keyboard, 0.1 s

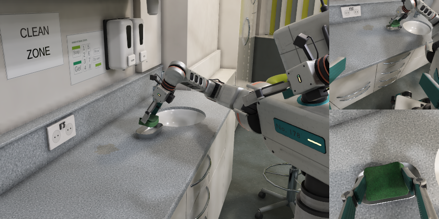R -75 504 1474, -48 85 23, 43 0 90, 74. L 264 240 848, -48 53 70, 84 4 55, 144. Camera 590, 0 30 95, 100 0 0

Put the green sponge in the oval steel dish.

R> f9 x1
